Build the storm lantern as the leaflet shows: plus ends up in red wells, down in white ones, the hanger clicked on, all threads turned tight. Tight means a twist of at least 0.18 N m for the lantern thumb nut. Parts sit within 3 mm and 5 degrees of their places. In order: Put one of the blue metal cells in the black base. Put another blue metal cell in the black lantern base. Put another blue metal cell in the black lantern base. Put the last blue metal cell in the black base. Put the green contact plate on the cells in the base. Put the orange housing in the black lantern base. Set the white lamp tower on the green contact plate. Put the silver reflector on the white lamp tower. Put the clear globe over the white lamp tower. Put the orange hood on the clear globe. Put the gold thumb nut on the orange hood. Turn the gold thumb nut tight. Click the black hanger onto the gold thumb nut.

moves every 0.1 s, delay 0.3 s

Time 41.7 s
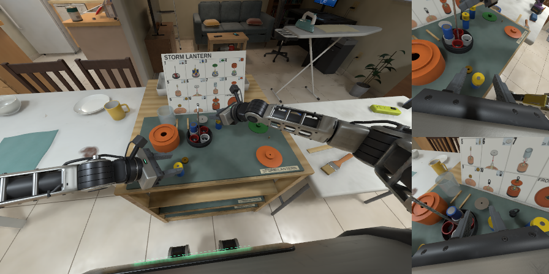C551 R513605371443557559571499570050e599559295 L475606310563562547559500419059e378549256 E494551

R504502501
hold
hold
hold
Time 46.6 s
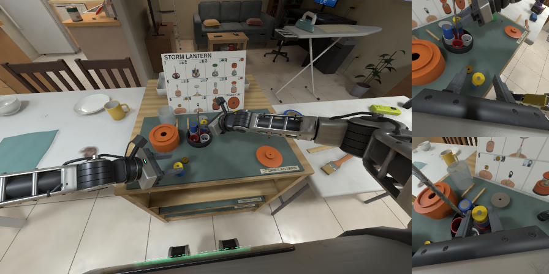C551 R496614364436556552563500578032e590559300 L475606310563562547559500419059e378549256 E494551

hold
R500500500500500500510 L502507501
R500500500500500500507 L504515503
L504519503
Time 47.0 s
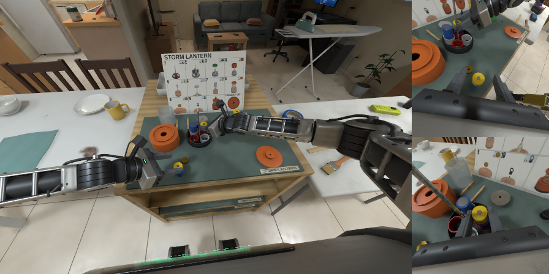C551 R496616364436556552563500578032e590560300 L475606310563562547559500419059e378549256 E494551

R501499499 L504519503500500499500
R506494496 L503517502
R511489493 L502514501
R514487491 L501508501
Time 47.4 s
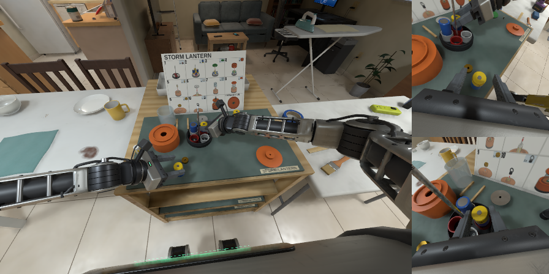C551 R496615364436556552563500578039e590560300 L476613312564561547559500419059e380554257 E494551

R514486490500501500500 L501503501500500500460
R514486493500505500500 L501501500500500500460
R514487496501509500500 L500501500500500500460
R517486501501512500500 L500500500500500500468
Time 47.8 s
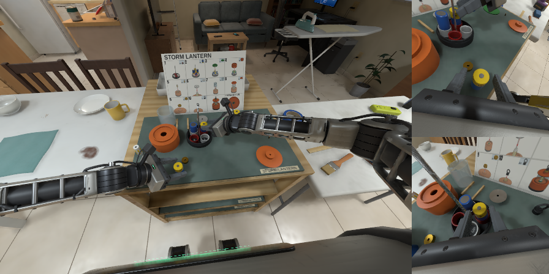C551 R502610360436556552563500578039e597557297 L477617312564561547559500419059e382556258 E494551

R520487506501515500500
R522490512501517501500e503512489
R522494517501518501520e499512492 L500498500
R523498522501518500500e495510497 L500491501
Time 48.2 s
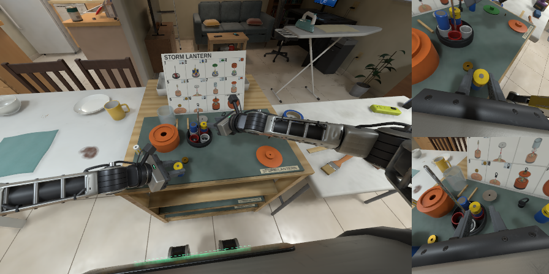C551 R509604361446556563576499565039e601560292 L477618312564561547559500419032e382557258 E494551

R523500525501518500500e493509500 L501481504500498500500
R524502524501517500500e492509500 L504475514500493500500
R524502523501517500500 L507473526500489500500
R526504523501518500500 L510477538500485500500
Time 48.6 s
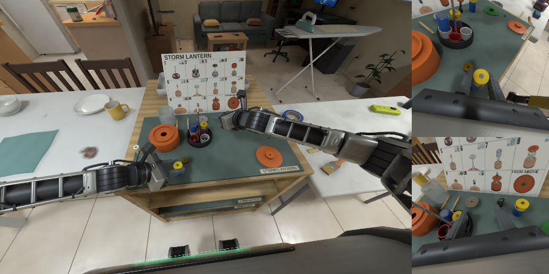C551 R520603370465554576590499543059e600565290 L477614313563561548560500420032e381555258 E494551

R526504522501518501500 L512482546500482500500
R525505519501517500500 L512487550500480500500
R523505516501515500500 L512491550501481500500
R518504512500512500500 L512497546501483500500
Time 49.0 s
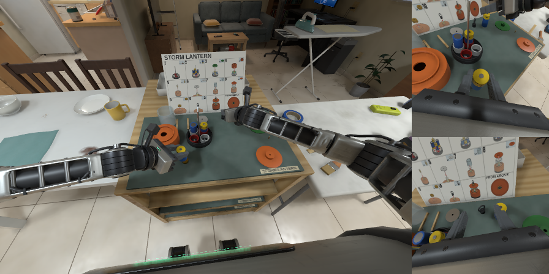C551 R531604380485553583598499517059e596568290 L481604328552562560576500435032e388558267 E494551

R512503508500508500500 L511503540500485500500
R506501504500504500500 L508509526500490500500
R502501501 L505513513
L502510504
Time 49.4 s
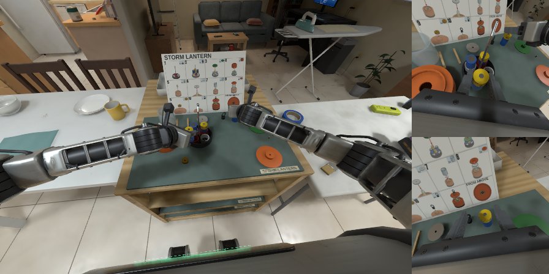C551 R538606385501553585600500499059e592570291 L487603348535562571590499456032e402564279 E494551

L501505501
R500500500
hold
L500500500
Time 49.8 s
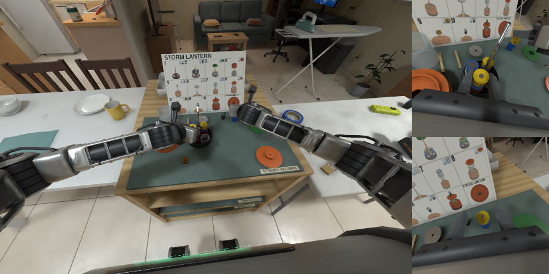C551 R539606385502553585600500498059e592570291 L488607352532561572591500460032e406566281 E494551

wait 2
L500503500
L501507501501500500500
L501510500
L500509500
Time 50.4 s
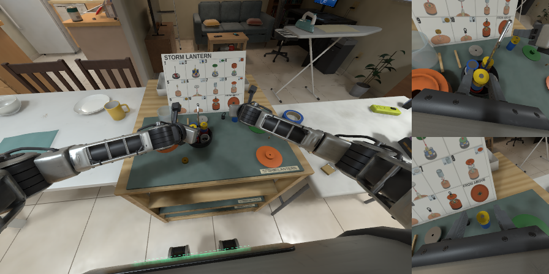C551 R539606386502553585600500498059e592570291 L488607352532562572591500460032e406567281 E494551

L499510500
L500512500
L500512500
L500510500
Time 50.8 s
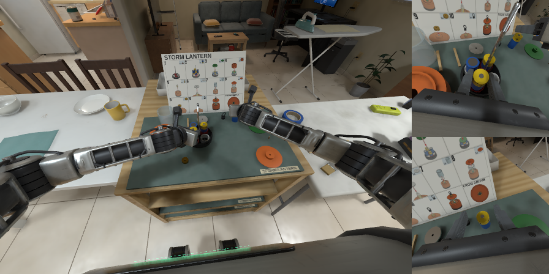C551 R539606386502553585600500498059e592570291 L488612352532561573591500459032e407569280 E494551

L500507500
hold
hold
hold
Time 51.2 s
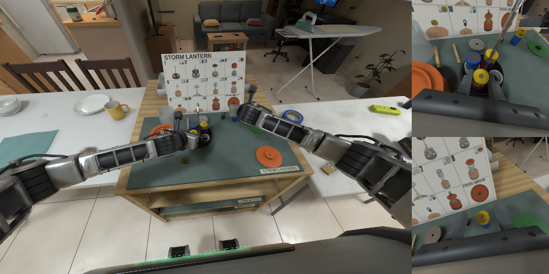C551 R539606386502553585600500498059e592570291 L488616352532561573591500459032e408571279 E494551

hold
L500500500500499500510
R500501501500501500488 L500500500500499500507
R500507503
R500514504 L500498499
R500519504 L498491496
R500520505 L496484493
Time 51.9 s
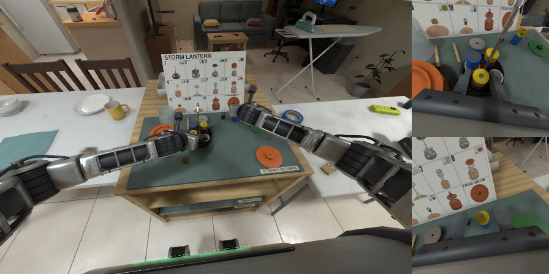C551 R539607386502553585600500498047e591571292 L488616352531561573592500460039e408571279 E494551

R500518504 L496482491499500498500
R500515502 L497484491498498496500
R500509501 L498486493497496494500
R501503501501500500460 L500488494495494490500
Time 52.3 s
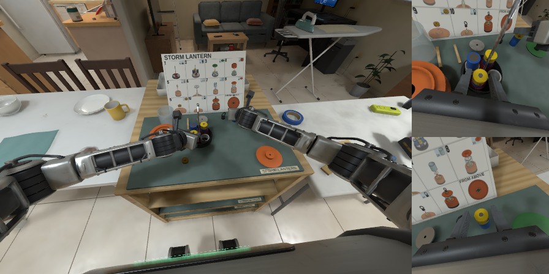C551 R539615388502553585600499497047e588573292 L487612350532561573592500460039e405569278 E494551

R500500501501500500460 L501489494494492487500
R500500500500500500460 L501490494493491486500
R500500500500500500490 L502490495493491486500
R500500500500500500490 L503491496493491486500
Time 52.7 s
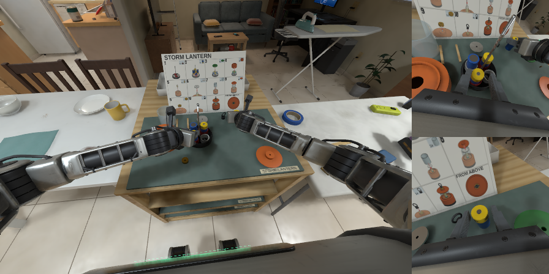C551 R539618389502552585600500498034e587574291 L487606347534561572593486467039e403569276 E494551

R500500500500500500490 L504493496493491486500
R500499500 L506494497494491486500
R500492499499500501500 L507495497494491486500
R499485498499500502500 L507495497493491485500e507513493
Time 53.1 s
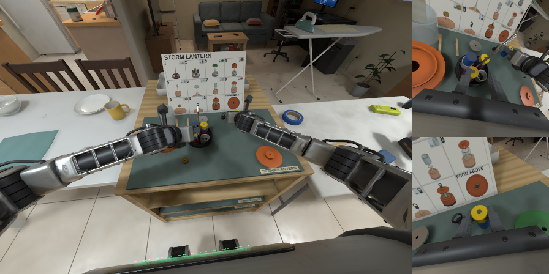C551 R539618389502552585600499498032e587574291 L488602344537561570592464483039e402571274 E494551

R498482494498502506500 L508495497493491485500
R496484489496503511500 L509496497493491486500
R495486486495503514500 L510496498494491486500
R493487484494504516500 L510496498494491486520
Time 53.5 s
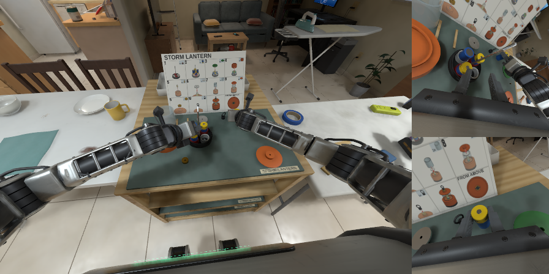C551 R539614388501553584600502497032e590573291 L491599343541559569582443500039e405576271 E494551

R493488483494505517500 L510497497493491486500
R493488483494505518500 L510497498493491485500
R493489483494504518500 L510496498494491485500
R493489483494504518500 L510497498494491486500
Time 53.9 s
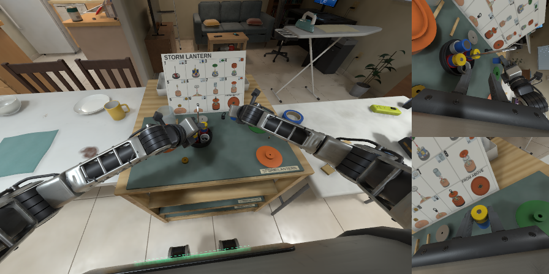C551 R536608381493560580597523490032e594572289 L495597342544557569567428517059e409581269 E494551

R493490482493504517500 L510497498493491486500
R492490482493504517500 L510496498493491486500
R492491482494505518500 L509495498493491486500
R492491482494505518500 L509495498493491486500
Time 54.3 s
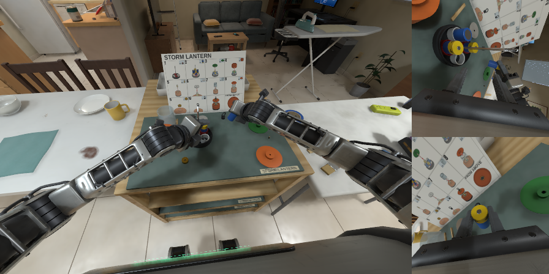C551 R533603374482564575586547481032e599571285 L499596341547554570546418533059e415586266 E494551

R493491482494504517500 L509495498494491486500
R493491482494504517500 L508494498494491486500
R492492481494504518500 L507493498494491486500
R492493481494504518500 L506494499494492487500
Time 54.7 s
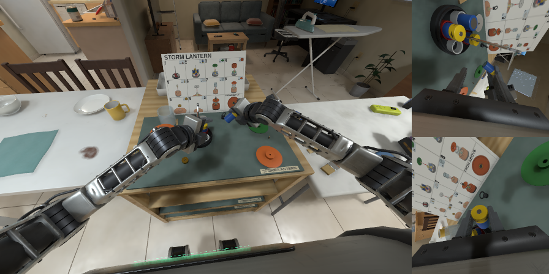C551 R530599366470564570569566470032e602572280 L503594340549551571523414547059e421591263 E494551

R492494481494504518500 L504495499495494490500
R492494481493504517500 L502497499497496494500
R492495481493505517500 L501498500499498497500
R492495481494505517500 L501499500
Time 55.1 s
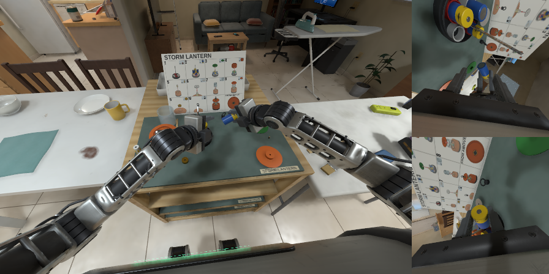C551 R527596357457561567547578460032e606573274 L506591340550548572499417556059e427594259 E494551

R493495481494504517500
R493495483494503516500e503507482 L500500500500500500500
R495496487496503512500e500507485
R496498491497502508500
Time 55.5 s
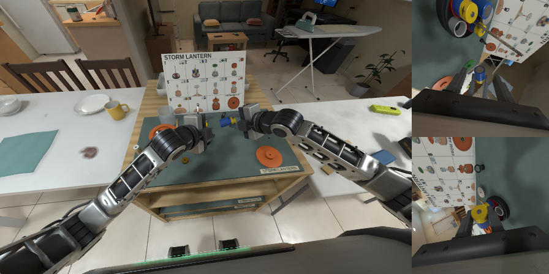C551 R523593349446555564523583449032e608575267 L507591340550547573494418557059e428595259 E494551

R498498495499501504500
R499500498500500502500
R500500500500500501500
hold
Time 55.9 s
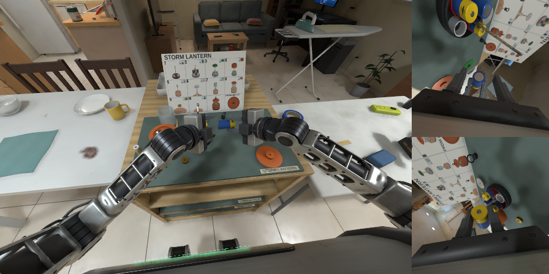C551 R521592344440549563508582443032e608577262 L507591340550547573494418557059e428595259 E494551

hold
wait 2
L506501502
L512502505
L515502506
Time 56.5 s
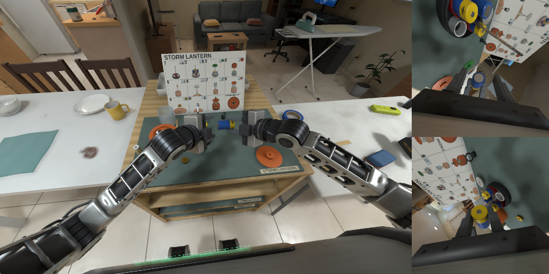C551 R521592344440549563507582443032e608577262 L507591340550547573494418557059e428595259 E494551

L515503505
L514502504500499500500
L512501503
L507501502
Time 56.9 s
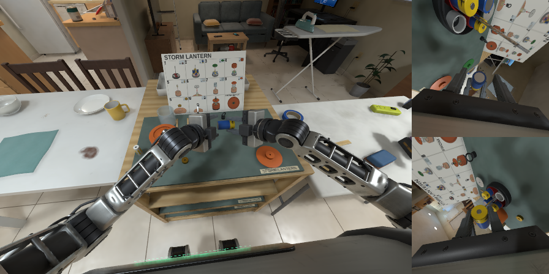C551 R521592344440549563507582443032e608577262 L512592342550547573494418557059e433595261 E494551

L503500501
hold
hold
L499500500500500500460
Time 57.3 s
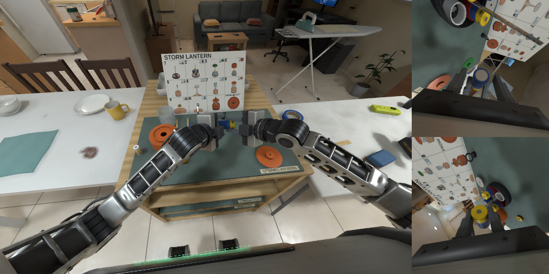C551 R521592344440549563507582443032e608577262 L516592343549547573494418557059e437595262 E494551

L499500500500500500460
L500500500500500500460
hold
hold
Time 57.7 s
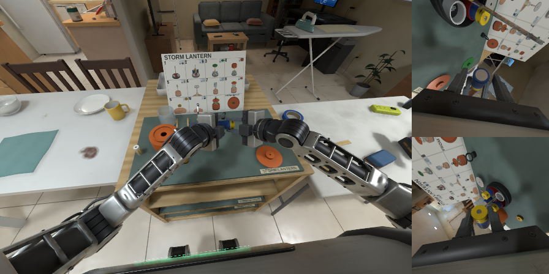C551 R521592344440549563507582443032e608577262 L516592343549547573494418557032e437595262 E494551

hold
R500500500500500500517
hold
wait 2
R504499499
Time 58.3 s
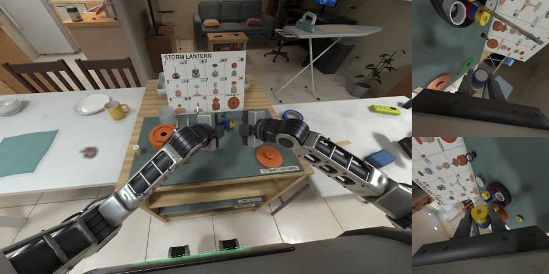C551 R521592344440549563507582443049e608577262 L516592343549547573494418557032e437595262 E494551

R513498499
R521498499500500499500
R525498499501500498500
R525499501502499495500
R524501504502498490500
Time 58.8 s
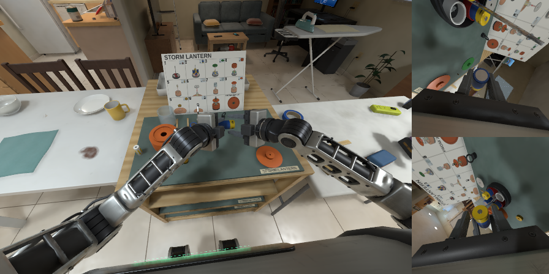C551 R525592343440549563507582443049e613572260 L516592343549547573494418557032e437595262 E494551

R523502507503497486500 L499501500500501502500
R522504508504496484500 L499502500501502505500
R521505510505496483500 L499503500502503508500
R518508511505497482500 L499505500502504512500
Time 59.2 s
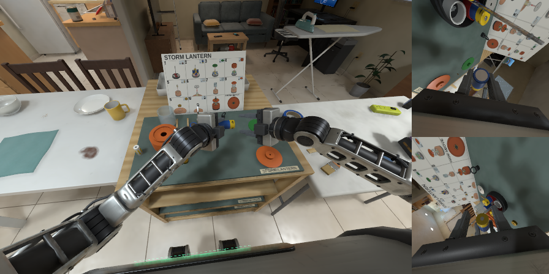C551 R534591344443552564514583445049e618565259 L516592343549547573494418557032e437595262 E494551

R516509512505497482500 L498506500503504515500
R515511513504497482500 L497505501503505516500
R514511514504496483500 L496504502503505517500
R512512515505496483500 L495504503504505517500
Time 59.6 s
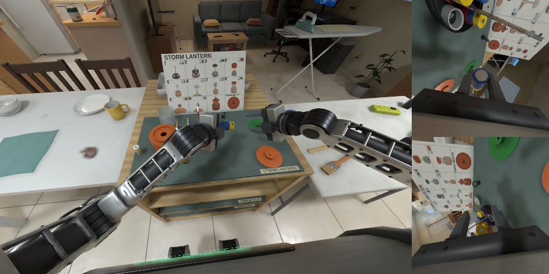C551 R544594349456562565541578453049e620560263 L515594343545553572509417555032e435593266 E494551

R512513515505497482500 L494504503504505517500
R511513516505497482500 L494504503503505517500
R511513516505497483500 L494503503503506516500
R510513516504497483500 L494503504503506516500e500493510
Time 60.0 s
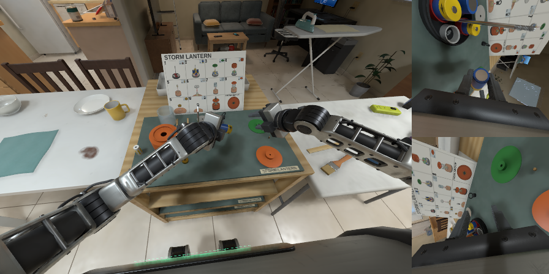C551 R550599355469567567563568462049e617562267 L513596344536559572534420549032e434589272 E494551

R510513516504496483500 L493503504503505517500
R511513516505496482500 L494503503503505517500
R511514515505497482500 L493502504504505517500
R511513514505497483500 L493502504504505517500
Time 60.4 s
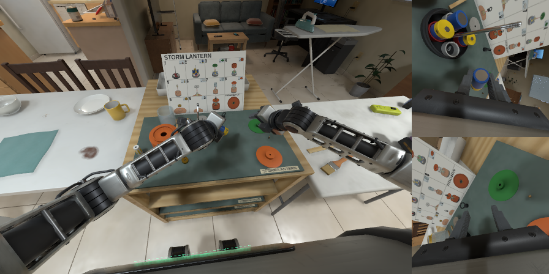C551 R555605362484569571580551469049e613565272 L511598345526564572558430541032e434585277 E494551

R512512513505497483500 L493503504503505516500
R513512512505496483500 L494503504503505516500
R513512511504496483500 L493502504503505517500
R513511510504497484500 L493502504503505517500
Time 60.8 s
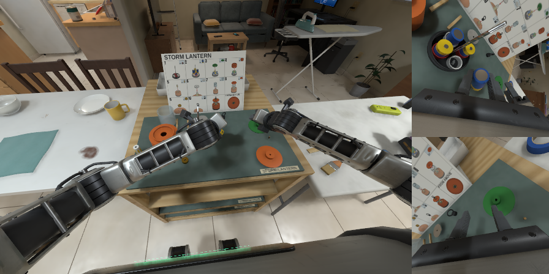C551 R560611369498566575593529477049e609568275 L508599347515565574577445533032e434581282 E494551

R512509507504498486500 L493503504503506517500
R509506503503498490500 L494503504504506516500
R505504501502499495500 L493503504504505516500
R503502500501499498500 L493504505503505517500
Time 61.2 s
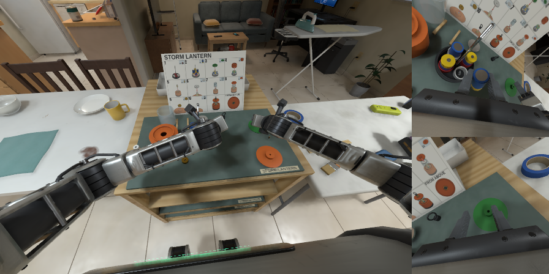C551 R565616374510560580598507483049e607570276 L505600349504564576591466524032e435577285 E494551

R501501500500500499500 L493505505503505515500
L494506504503504513500
L494507503502503509500
L496509503501501505500
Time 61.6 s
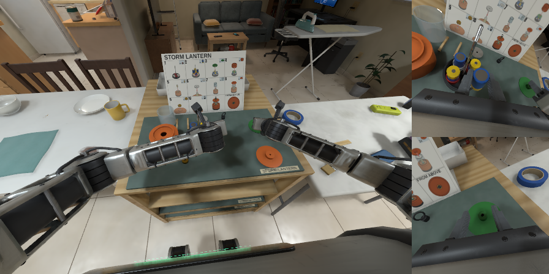C551 R568617374513557581599500485049e607571276 L502602351495560580598489515032e435574288 E494551

L497508503
L499504501
L499501500
hold
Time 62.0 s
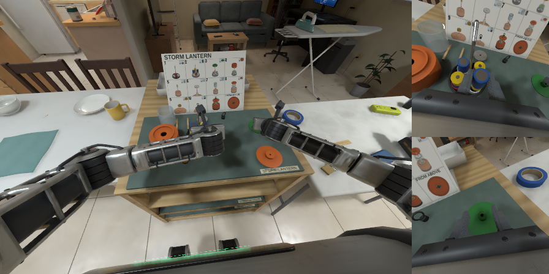C551 R568617374513557581599499484049e606571276 L499606353491557581599500511032e435574288 E494551

hold
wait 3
L500504500
L500508500
L500509500501501500500
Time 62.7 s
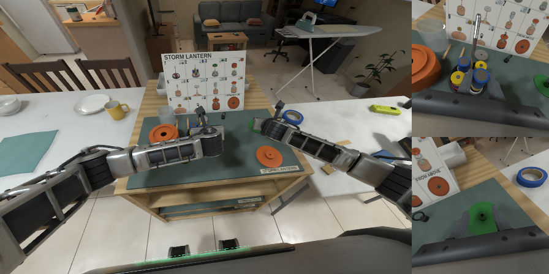C551 R568617374513557581599499484049e606571276 L499606353491557581599500511032e435574288 E494551

L500509500
L499511500
L500512500
L501511500
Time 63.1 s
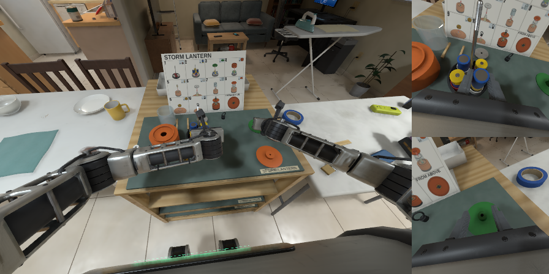C551 R568617374513557581599499484049e606571276 L499610353491557582599500511032e435575287 E494551

L500510500
L500507499
L500503499
L500501500
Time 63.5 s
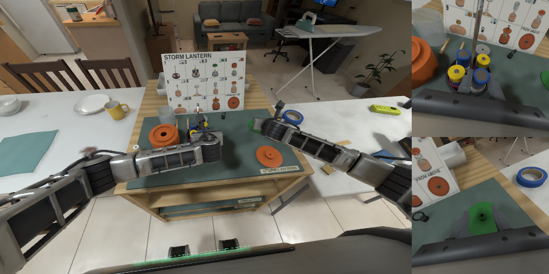C551 R568617374513557581599499484049e606571276 L499615353491557582599500511032e435577286 E494551

hold
hold
R500507503 L500500500499500500510
R501514506 L500500500500500500507
R501516506
